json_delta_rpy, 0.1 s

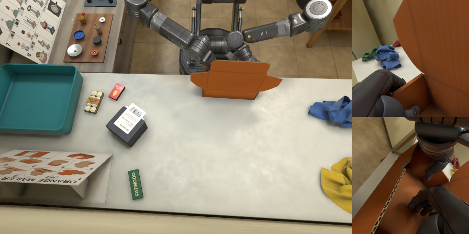R 562 -34 778, 25 -1 -97, 10 99 2, 65, tips 15 6 124, 21 86 125, 4 87 125, -12 88 122, -27 87 110. L 580 112 792, 49 9 -87, -39 -87 -31, 7, tips 19 -40 122, 21 -66 126, 4 -58 125, -12 -54 122, -28 -57 109. Base. Camera 1103 -159 1709, -37 -6 -93, -6 100 -4

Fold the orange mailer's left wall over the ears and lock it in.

{"right": {"position": {"x": -0.5, "y": -0.3, "z": 0.5}, "grip": 0.67}, "left": {"position": {"x": -1.0, "y": 0.1, "z": 9.8}, "rotation": {"roll": -1.0, "pitch": 1.5, "yaw": -0.5}, "grip": 0.12, "thumb": {"thumb_x": 0.0, "thumb_y": 1.3, "thumb_z": -0.1}, "middle": {"middle_x": 0.0, "middle_y": -2.3, "middle_z": 0.2}, "ring": {"ring_x": 0.0, "ring_y": -1.7, "ring_z": 0.0}, "little": {"little_x": -0.2, "little_y": -1.7, "little_z": 0.0}}}
